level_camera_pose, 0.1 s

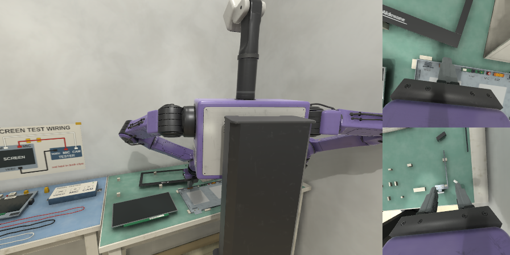R 563 463 927, -18 90 39, 91 0 42, 44. L -5 516 890, -17 90 41, 93 0 37, 0. Base. Camera 538, 0 21 98, 100 -1 0
R641616482482590539591500542044 L499629473483590541593500537000 B500500500

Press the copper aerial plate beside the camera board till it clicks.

L496622477484589543594500535000
